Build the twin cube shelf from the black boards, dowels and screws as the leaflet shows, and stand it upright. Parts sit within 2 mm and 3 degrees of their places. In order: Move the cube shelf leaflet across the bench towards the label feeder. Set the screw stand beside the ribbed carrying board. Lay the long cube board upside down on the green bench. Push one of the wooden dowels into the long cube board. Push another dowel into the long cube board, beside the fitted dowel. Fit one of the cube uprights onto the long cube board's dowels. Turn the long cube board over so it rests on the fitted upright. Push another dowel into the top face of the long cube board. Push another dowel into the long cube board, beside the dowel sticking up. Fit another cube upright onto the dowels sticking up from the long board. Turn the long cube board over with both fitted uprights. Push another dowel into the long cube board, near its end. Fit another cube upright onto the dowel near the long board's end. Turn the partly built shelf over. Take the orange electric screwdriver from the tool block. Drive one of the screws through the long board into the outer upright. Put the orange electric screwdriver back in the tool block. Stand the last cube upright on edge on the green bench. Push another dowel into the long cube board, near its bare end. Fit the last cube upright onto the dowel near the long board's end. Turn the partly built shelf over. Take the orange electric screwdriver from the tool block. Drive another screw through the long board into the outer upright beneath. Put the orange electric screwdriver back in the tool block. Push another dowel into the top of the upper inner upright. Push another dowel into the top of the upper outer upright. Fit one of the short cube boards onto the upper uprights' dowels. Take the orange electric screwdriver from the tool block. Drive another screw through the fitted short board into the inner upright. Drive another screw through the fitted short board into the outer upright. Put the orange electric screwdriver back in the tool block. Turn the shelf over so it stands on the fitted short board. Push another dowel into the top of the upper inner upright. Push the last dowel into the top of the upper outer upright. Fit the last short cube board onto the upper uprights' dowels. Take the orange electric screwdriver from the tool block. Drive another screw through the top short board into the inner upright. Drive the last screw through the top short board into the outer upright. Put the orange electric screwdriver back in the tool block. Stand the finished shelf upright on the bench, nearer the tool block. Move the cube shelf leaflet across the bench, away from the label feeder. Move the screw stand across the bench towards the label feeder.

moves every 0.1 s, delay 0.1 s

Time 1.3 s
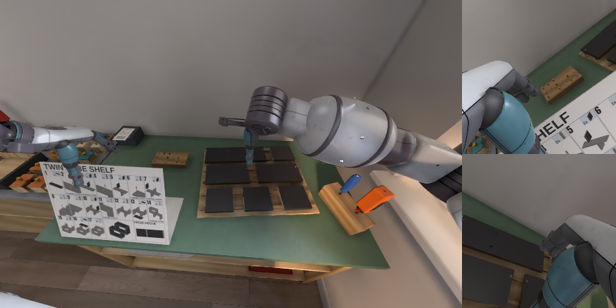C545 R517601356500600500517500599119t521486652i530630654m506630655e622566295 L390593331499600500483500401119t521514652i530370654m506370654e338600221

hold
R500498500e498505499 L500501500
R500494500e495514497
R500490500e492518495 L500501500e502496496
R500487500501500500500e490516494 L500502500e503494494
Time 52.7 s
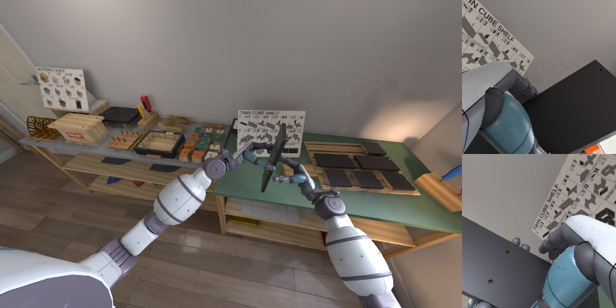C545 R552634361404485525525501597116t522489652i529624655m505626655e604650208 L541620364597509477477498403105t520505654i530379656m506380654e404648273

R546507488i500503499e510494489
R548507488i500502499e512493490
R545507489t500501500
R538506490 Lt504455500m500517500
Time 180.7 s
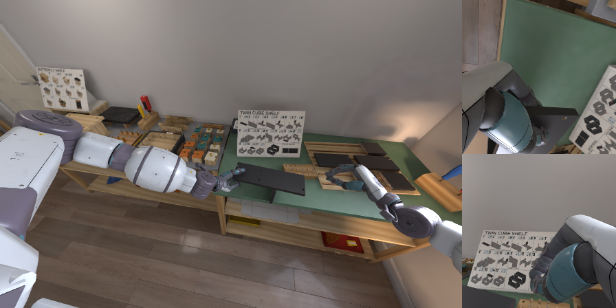C545 R603631347447566553515445582000t521549653i530564655m506562654e664571197 L511656371580500560500400500008t521458653i529430654m505430654e379565328

R493499509491494485500e488542499
R489503506490496485500e486546503
R486499508490497484500t501502499e489535515
R480502508489497484500i499498499e489533524
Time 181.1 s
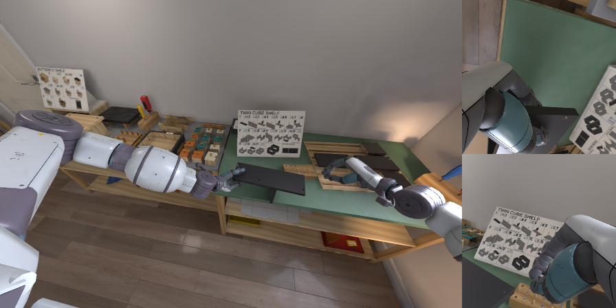C545 R599632351461584538494457590000t521549653i530565654m506563654e660587201 L511656371580500560500400500008t521458653i529430654m505429654e379565328

R476503508488498485500i499497499
R473504506487499485500t501502500
R471504505487500485500
R469505505487500485500
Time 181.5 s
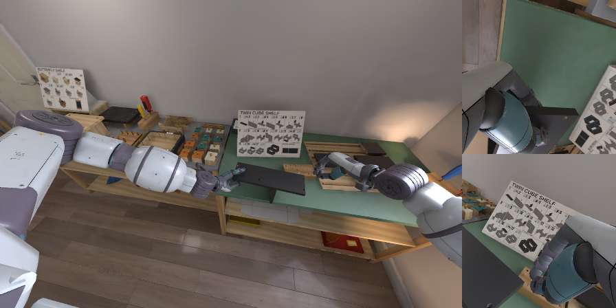C545 R590634353479596521485476596000t521549653i530564654m506563654e655599215 L511656371580500560500400500008t521458653i529430654m505430654e379565328

R470507505487501487500
R474510504489501489500
R481514503491500491500
R489515501 Lt504462483i500528486
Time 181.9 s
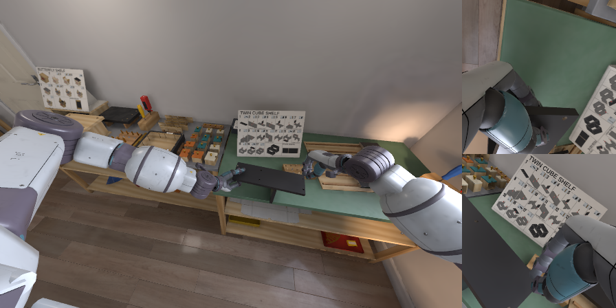C545 R581637354495600507483493598000t521550653i530565654m506563654e649606229 L511656371580500560500400500008t521458653i529430654m505430654e379565328

R495513500498500497500
R498509499499500499500
hold
R501501500
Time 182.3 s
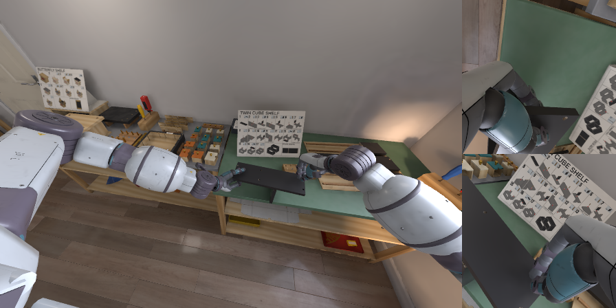C545 R578642354500600501483499598000t521550653i530565654m506563654e646610234 L511656371580500560500400500008t521459653i530430654m505430654e379565328

hold
Rt501501499i500498500
R500500500
R499501500
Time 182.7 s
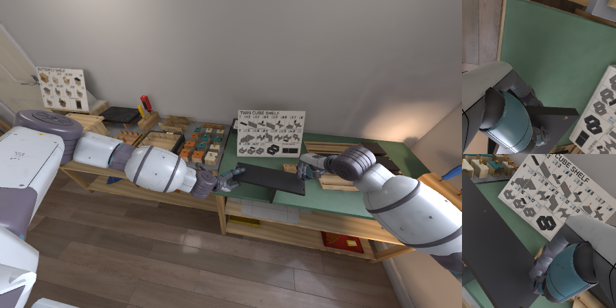C545 R578642354500600501483499598000t521550653i530565655m506563654e646610233 L511656371580500560500400501008t521458653i530430654m505430654e379565328

R498505498i500498499
R498509496t501502500
R499511496
R500510498t501503500i500498499
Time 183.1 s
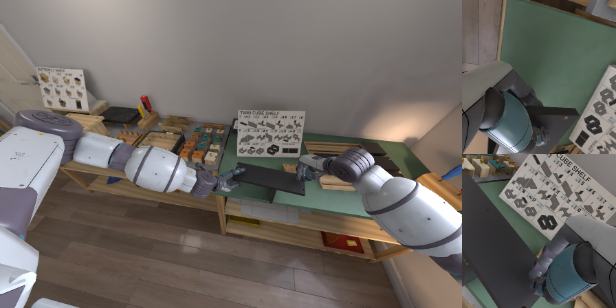C545 R577644353500600502483498598000t521549652i530564654m506563654e646610233 L511656371580500560500400501008t521459653i530430654m505430654e379565328

R500509500
R500507500
R499506500 L500502500
R499508500t502512496i499492497m500497499 L500505500
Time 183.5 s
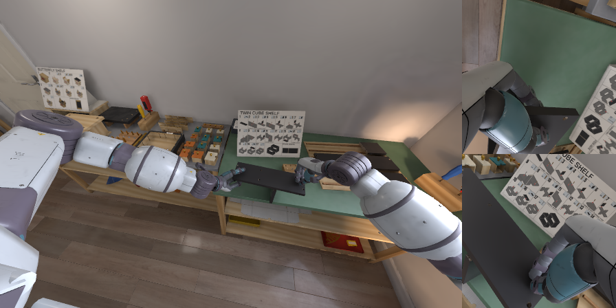C545 R577647353500600502483498598000t521549653i530564654m506563654e645611232 L511656371580500560500400500008t521459653i530430654m505430654e379565328

R499510500t504526489i499482492m501492496 L500506500
R500513501t507538480i498474486m501488493 L500508501
R500515502i498475487 L500508501
R500516502t507535482 L501509502
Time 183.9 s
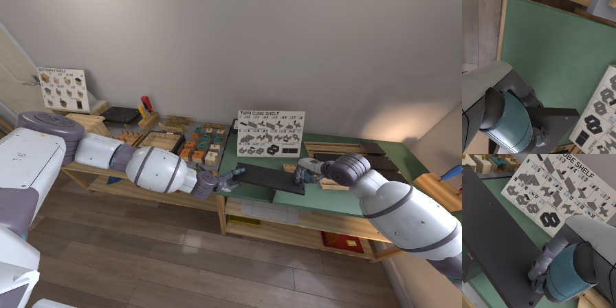C545 R578648353500600502483498598000t519553651i531562654m506562653e646612233 L511657372580500560500400500008t521460653i530431654m505431653e379567329

R500518502 L500509502t503459482m502510495
R501519502 L500510502
R501520502 L500510502
R500522502 L500511503t505458482i499523489m501510495
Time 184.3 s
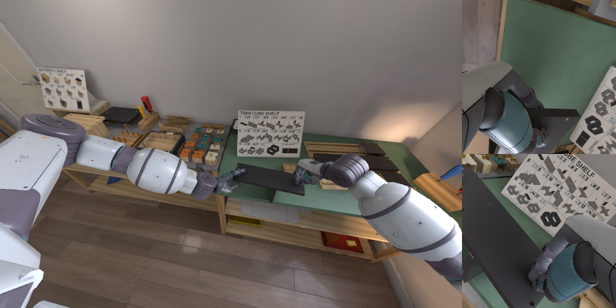C545 R578650354500600502483498598000t519554651i531561653m506561653e645613232 L512659372580499560499400500008t521461653i530433654m506432653e380569329

R500524502 L500511503
R500525502 L500511503
R500525502 L500511503
R500525502 L500511503
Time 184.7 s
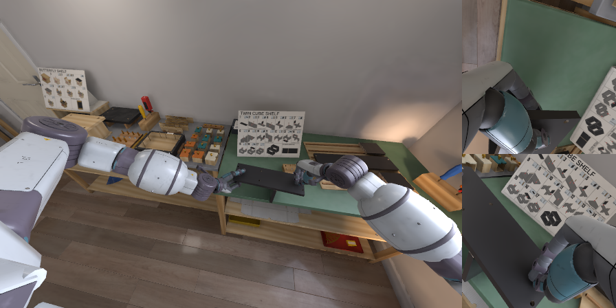C545 R578651354500600502483497598000t518554651i530561653m506561653e645613233 L512660372580499560499400499009t521464654i527435653m507434652e380570329

R500525502
R500525503 L501510503
hold
hold
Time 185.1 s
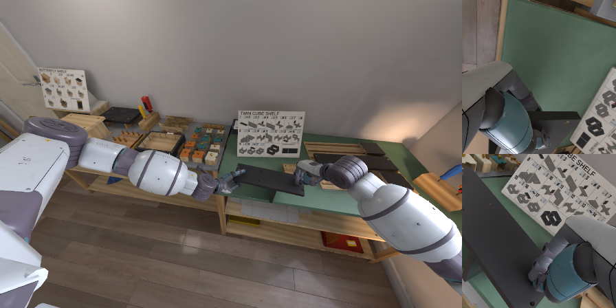C545 R578651354499600502483498598000t518554651i530561653m506561653e645613233 L512660372580499560499400499009t521465654i527436652m507435652e380570329

L500509503
hold
R500525502
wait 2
R499520502t508532484i498479489m501490495 L500507503t506456482i502518491m500506497
R499516502t507526488i498483492m501493496 L500505503t504462487i502514494m499504498
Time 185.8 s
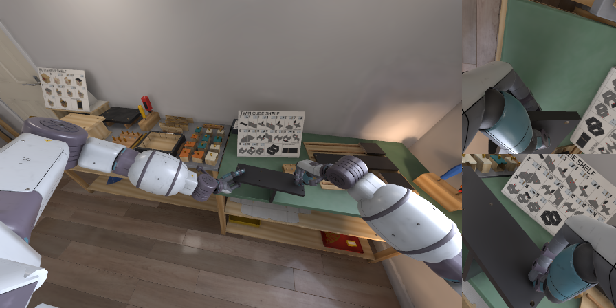C545 R578651354499600502483497598000t518554651i530561653m506561653e645613232 L512660372580499560499400499009t521465654i527436652m507435652e380570329

R500512502t506520492i498486494m501494497 L500503503t504468490i502511496m499502499
R500508502t505517493i498489495m501495498 L500500503t503471491i501509496m500501499
R500504502t505515495i499490496m501496498 L500499503t503474492i500508496
R500500502t505515495i501490496 L500498503t502477494
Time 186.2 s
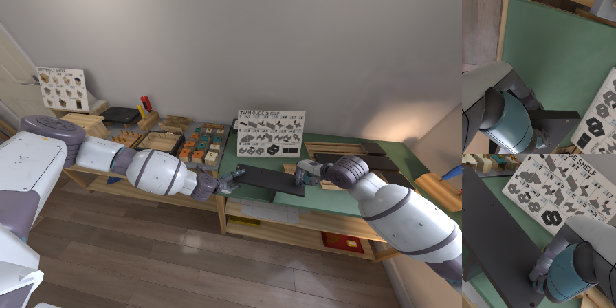C545 R577650352499600502483498598000t518552651i528561653m506562653e645613231 L511659370580500560500400500009t521463654i530433654m506432653e379569328

R500493501t505513495i500491496m500497498 Lt502481494i500509496
R500487500t504512495i499491496 Lt501483495
R500484498t504511496
R499486498i500492497m501497499 Lt501484495
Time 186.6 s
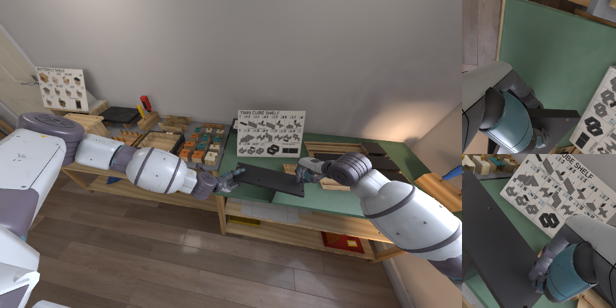C545 R577646353500600502483498598000t519553651i530562654m506562653e645612231 L511658371580500560500400500010t521462654i530432654m507431653e379567328

R500491499i499492497 Lt501484496
R500498500t504511497
R500502500t504510497
Rt503504499i500496498m500499499 Li499509497m500504499
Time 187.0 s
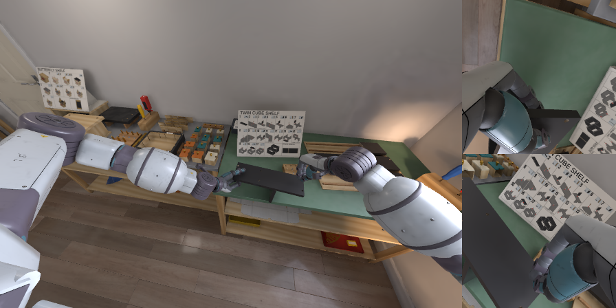C545 R577642353500600502483498598000t519552652i530563654m506562654e646610233 L511658371580500560500400500010t521462654i530432654m507431653e379567328

Rt502498500i501500500m499501500 Lt501484496
hold
Lm500504498
hold
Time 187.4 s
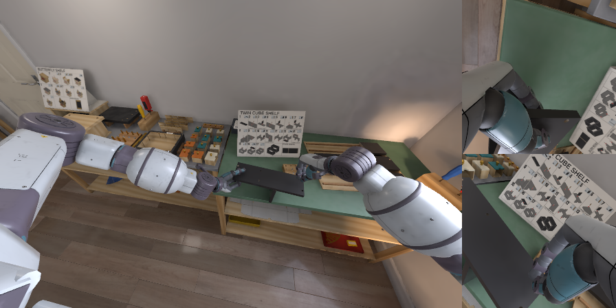C545 R577642353500600502483498598000t519550652i531563654m505563654e646610233 L511658371580500560500400500010t521462654i529432654m506431653e379567328

R500504499 L501504499
R500505499 L501505498
R500505499
hold
hold
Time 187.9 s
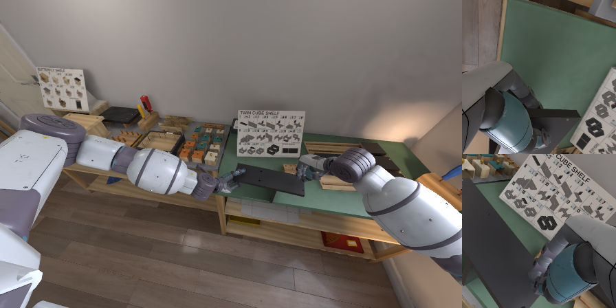C545 R577643353500600502483498598000t519550652i531563654m505563654e646610232 L511659371580500560500400500010t521462654i529432654m506431653e379568328

hold
Rt501495501i499508502m501498498
Rt501481504i498528505m502488484
Rt498460504i495547503m503485461
Rt502452501i496554497m502491450
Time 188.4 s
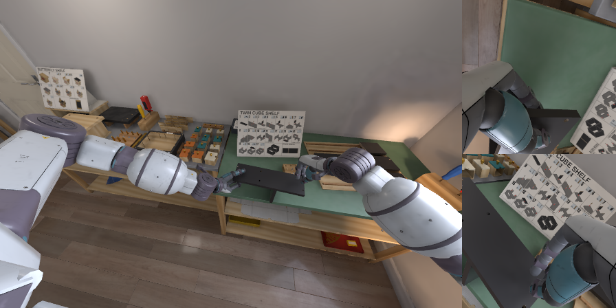C545 R577643353500600502483498598008t520540654i530581658m506555644e646610232 L511659371580500560500400500010t521462654i529432654m506431653e379568328

Rt502460498i494538494m501501461
Rt503475496i495522494
Rt501485497i496508497
Rt500491498m500502496
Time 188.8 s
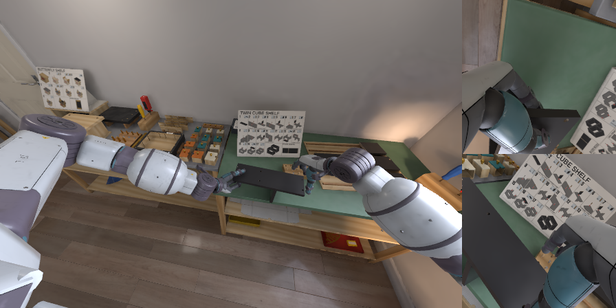C545 R577643353500600502483498598079t522491653i522629653m508552597e646610232 L511659371580500560500400500010t521462654i529432654m506431653e379568328

Rm500502496
Rt499503501i499495502
R501500503t500508501i500489502
R501498507t500511501i500486502 L500502500
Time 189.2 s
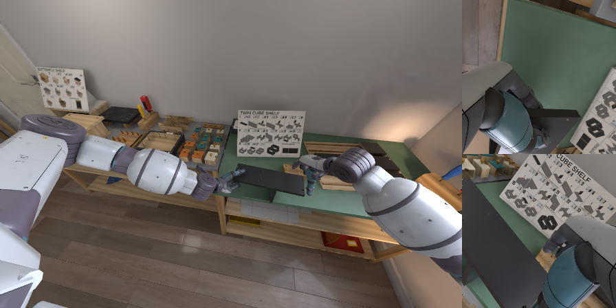C545 R577643353500600502483498598082t521488652i521627653m508554593e646610232 L511659371580500560500400500010t521462654i529432654m506431653e379568328

R502496517t500511500i500487500
R503494526501500500500t500511500i500489500
R504496536t500511500i500490500 L501501500
R506500543501499500500t500511500i500489495
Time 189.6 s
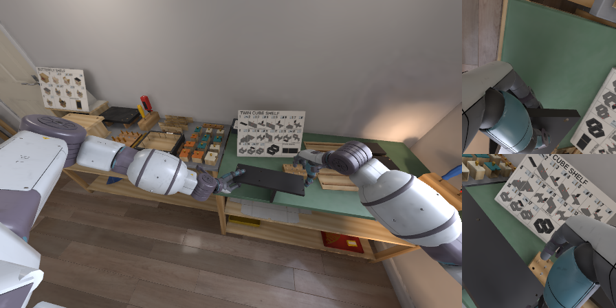C545 R578641361500600502483498598059t522503653i522610655m508554593e644611238 L511660371580500560500400500010t521462654i529432654m506431653e379568328

R506508546501499500500t500510496i501489488
R506516545t501511490i502490484
R505525541502500500500t502510484i503491486
R505531538t502508485i502491492
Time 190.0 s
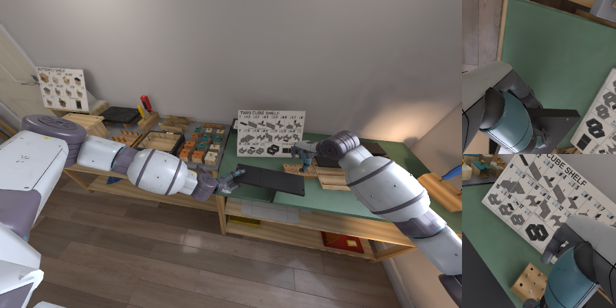C545 R581645379500600502482498598037t523517647i523595641m508554593e638614250 L511660371580500560500400500010t521462654i529432654m506431653e379568328

R504536533t501507489i502491496 Lt501485496i500510496m500504498
R504539530502500500500t500508495i501491499e484510515
R503540525t500510498i501491500
R503540518502500499500t500508499i500495500
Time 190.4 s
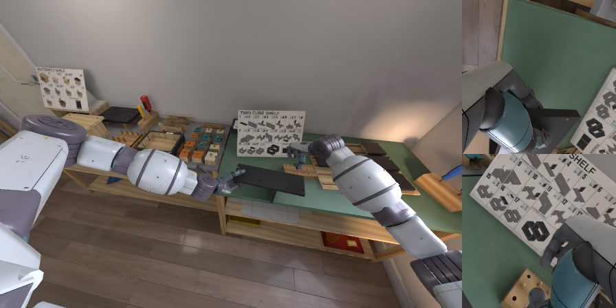C545 R583661394499600504481496598019t524529634i526582635m508554593e629619259 L511660370580500560500400501010t521462654i529432654m506431653e379568328

R501532511t500506500i500495500
R501526505t500506500i501495500
R500517501t500507500
R500510499t500498499i500498499m500500499
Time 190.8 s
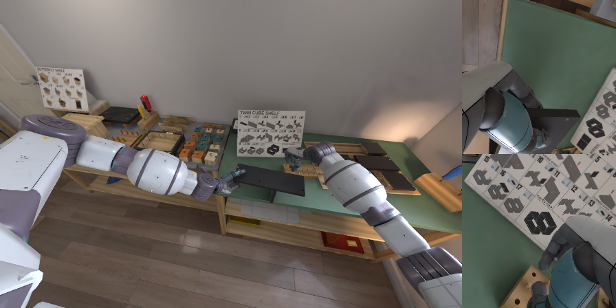C545 R583672397500600505481495598008t524537634i527576636m508554593e625622261 L511660370580500560500400500010t521462654i529432654m506431653e379568328

Rt500497500i500499500m500501500
Rt500499500
Rt500503500
Rt500505500
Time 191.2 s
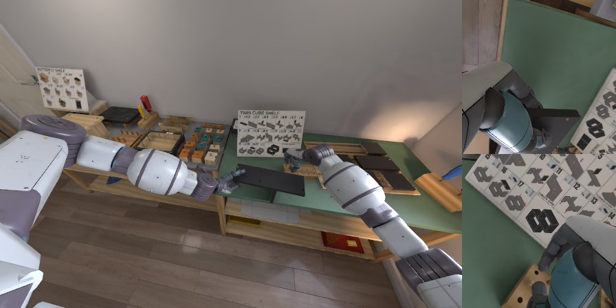C545 R583673397500600505481495598009t524536634i527575635m508555593e625623260 L511660370580500560500400500010t521462654i529432654m506431653e379568328

Rt500501499
Rt500504498i500496498m500499498
Rt500501500i500500499m500499500 L500500500
R500499500t500501500i500499499 L500498500
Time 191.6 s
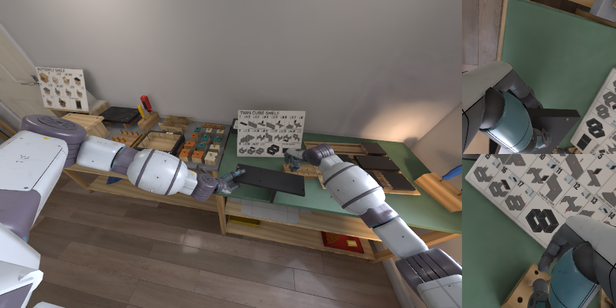C545 R583673397500600505481495598003t524540632i527573634m509554592e625623260 L511660370580500560500400500010t521462654i529432654m506431653e379568328

R500498500t500501501i500502501m500500501
L500498501
hold
hold
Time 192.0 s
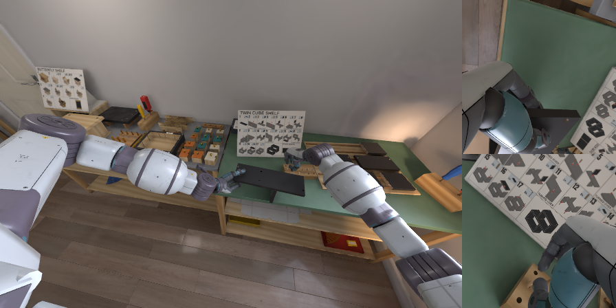C545 R583672397500600505481495598004t524541633i527575635m509554593e625622260 L511659371580500560500400500010t521462654i529432654m506431653e379568328

R500503500
R500506500500499501500 L499500500
R500511500 Lt500486496
R500514501
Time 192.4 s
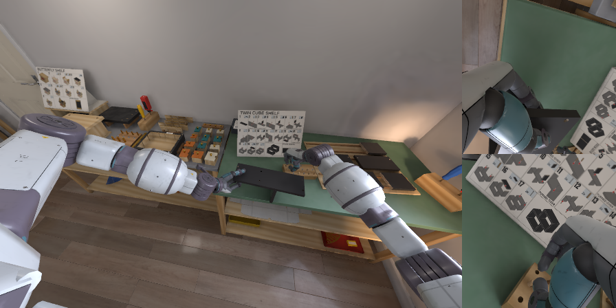C545 R583674397499600505481495598004t524541633i527575635m509554593e625623260 L511659371580500560500400500010t521462654i529432654m506431653e379568328

R499515501
R499514500
R500512500
R500508500
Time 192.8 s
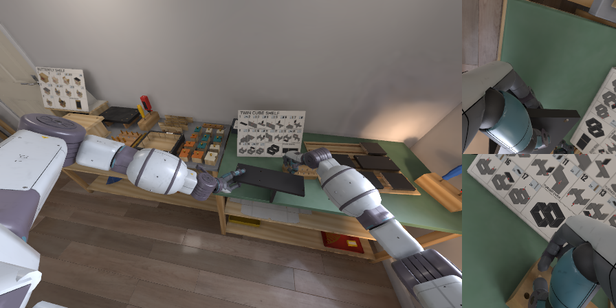C545 R583680397499600505481495598004t524541633i527575635m509554593e623625260 L511659371580500560500400500010t521462654i529432654m506431653e379568328

R500504500
hold
hold
hold
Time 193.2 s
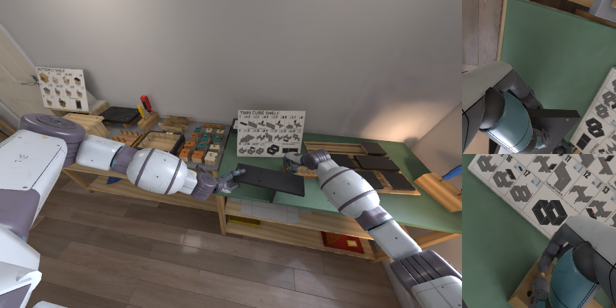C545 R583681397499600505481495598003t524541633i527575635m509554593e622625260 L511659371580500560500400500010t521462654i529432654m506431653e379568328

hold
Rt500503500i500497500
Rt500505500i500495500
hold
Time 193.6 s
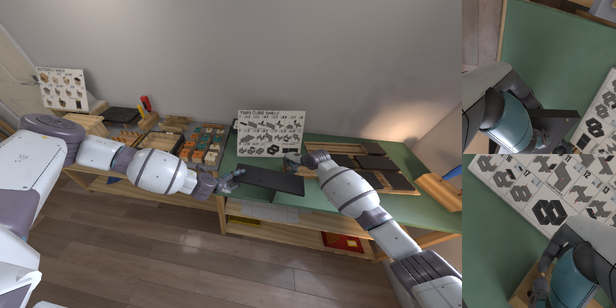C545 R583681397499600505481495598002t524542633i527574635m509554593e622625260 L511659371580500560500400500010t521462654i529432654m506431653e379568328

Rt500504500i500495500
Rt500499500i500499500
Rt500501499i500498499m500500499
Rt501503497i501496497m500500496
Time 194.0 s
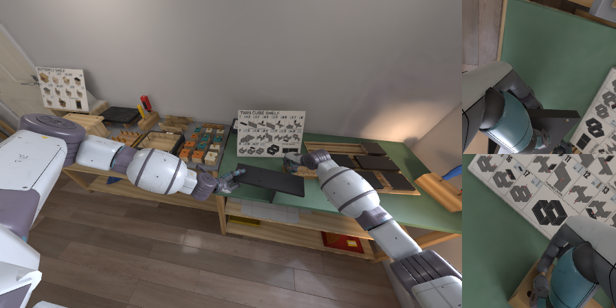C545 R583681397499600505481495598000t524545633i527570636m509554593e622625260 L511659371580500560500400501010t521463654i529433654m506432653e379568328

Rt501505497i501495497
Rm500500496
Rt501505498i501495498m500500496
Rm500500496
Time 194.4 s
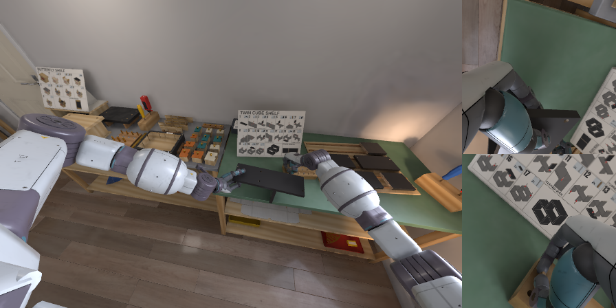C545 R583682397499600505481495598000t524546632i527569634m509554588e622625260 L511659371580500560500400500010t521463654i529433654m506432653e379568328

Rm500500496
Rm500500496
hold
Rm500500496
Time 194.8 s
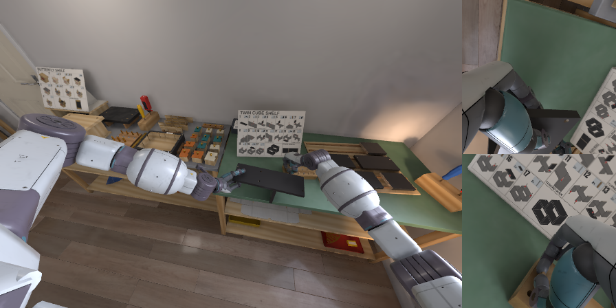C545 R583681397499600505481495598000t524546632i528569634m509554583e622625260 L511659371580500560500400500010t521463654i529433654m506432653e379568328

hold
hold
R500498500m500501498
R500496500
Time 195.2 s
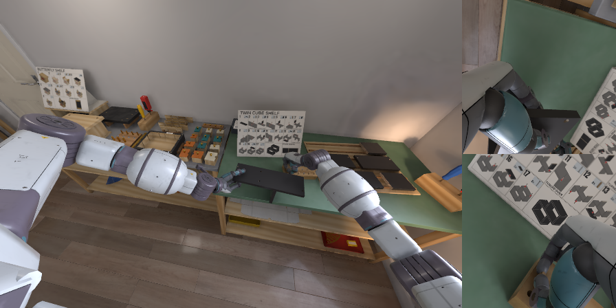C545 R583681397499600505481495598000t524546632i528569634m509554580e622625260 L511659371580500560500400500010t521463654i529433654m506432653e379568328

R500492500
R500490500
R500486500
R498482499
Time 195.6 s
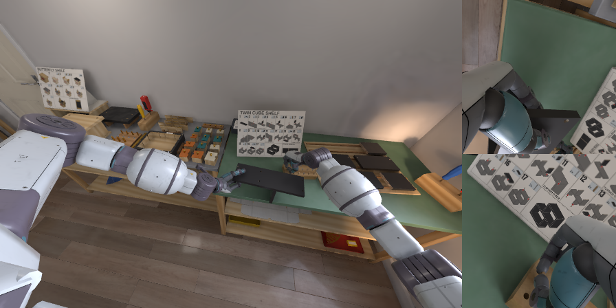C545 R583677397499600505481494598000t524546632i528569634m509555579e623624260 L511659371580500560500400500010t521463654i529433654m506432653e379568328

R495478498500499500500
R489474495500497500500
R482472491500496500500
R474471486501495501500
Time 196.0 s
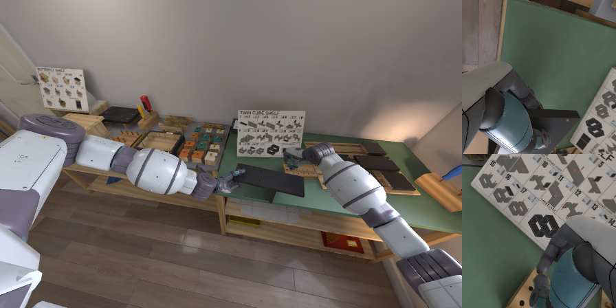C545 R580668396499600506478494597000t524546632i528569634m509555579e625622260 L511659371580500560500400500010t521463654i529433654m506432653e379568328

R467472483501493501500
R464471481500492501500e505495501
R462470481500492500500e504494504
R462470481500492500500
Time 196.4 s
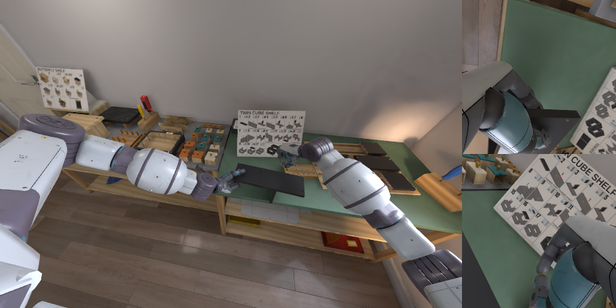C545 R566656389498600507469492595000t524546632i528569634m509555579e627621259 L511659371580500560500400500010t521463654i529433654m506432653e379568328

R460471480500492501500
R459473479500491501500
R458478478500491501500
R461486480500492501500
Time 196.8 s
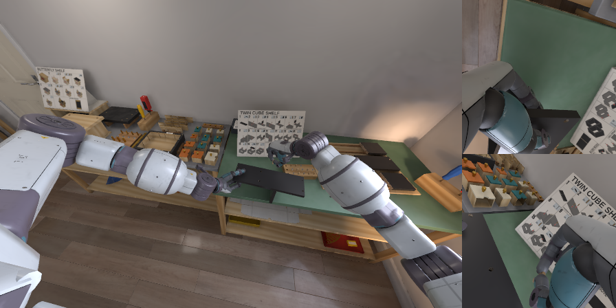C545 R550645380497600508458491590000t524546632i528569634m509555579e627620261 L511659370580500560500400500010t521463654i529433654m506432653e379568328

R466496483500493501500
R475505488500494501500
R486511493
R494511497
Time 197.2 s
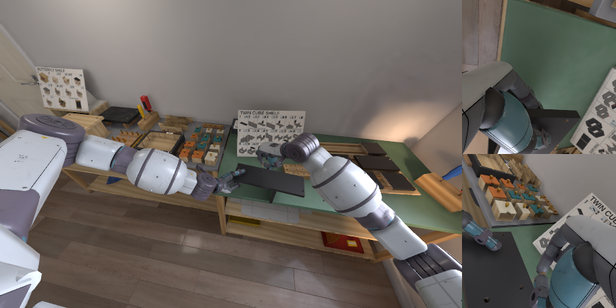C545 R537644374496600508450491586000t524546632i528569634m509555579e624622262 L511659370580500560500400500010t521463654i529433654m506432653e379568328

R498507499
R500503500
hold
hold
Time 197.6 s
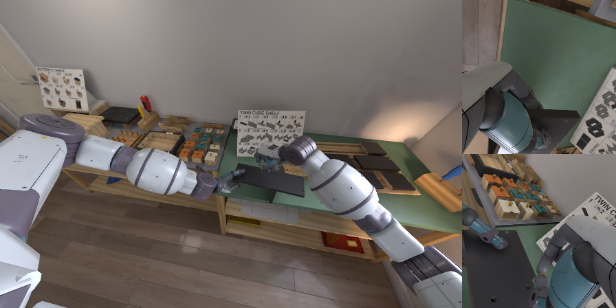C545 R536647373495600508450490586000t524546632i528569634m509555579e623623261 L511659370580500560500400500010t521463654i529433654m506432653e379568328

hold
R500504497500500499500
R500507495
R500509496
R500508499
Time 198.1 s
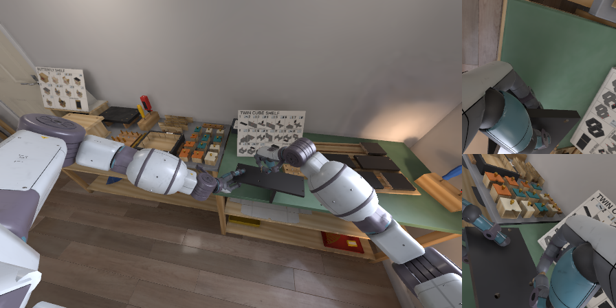C545 R537649372496600508450491586000t524546632i528569634m509555579e623624260 L511659370580500560500400500010t521463654i529433654m506432653e379568328

R500506501
R500504502
R500503502
R500503502
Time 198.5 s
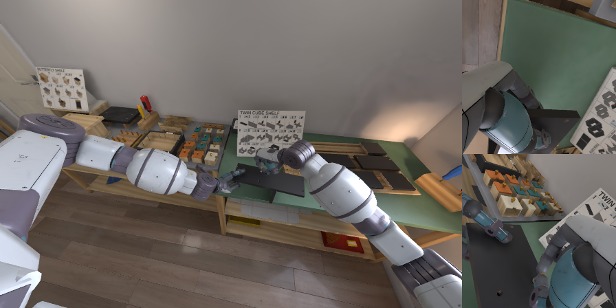C545 R537651373496600508450491586000t524546632i528569634m509555579e623624260 L511659370580500560500400500010t521463654i529433654m506432653e379568328

R500503501 Lt502485496
R499503500
R499503500
R500502500
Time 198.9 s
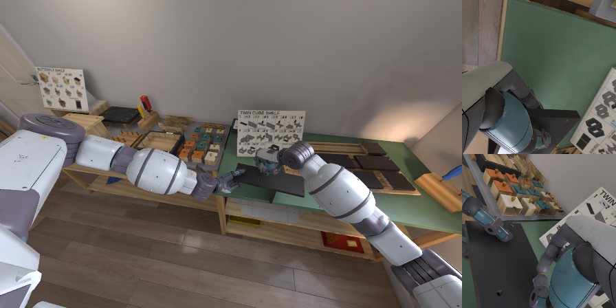C545 R536652373496600508450491586000t524546632i528569634m509555579e623625260 L511659370580500560500400500010t521463654i529433654m506432653e379568328

hold
R500501500
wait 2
Rt502510496i501491496m500500501 Lt502477493i500515494m500507497
R500501500t503517492i503485492m500500502 Lt504466488i500522490m500510495
Rt503519490i503484490m500500501 Lt504465487i500522489
Rt504520490i504483490 Lt504465487i500523489m501511495
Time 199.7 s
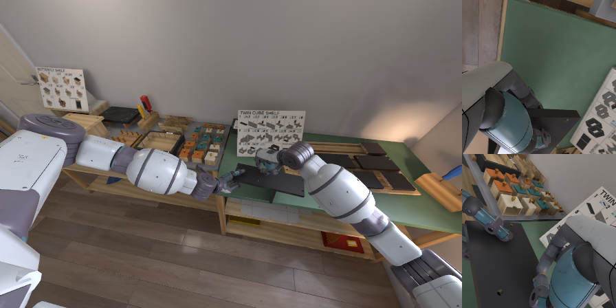C545 R536652373496600508450491586000t524546632i527568635m509555580e623625260 L511659370580500560500400500009t521462654i529433654m506432653e379568328

R500504500m500501499 L501499500
R500507500 L501498500
R500509500
R500511500 L500497500
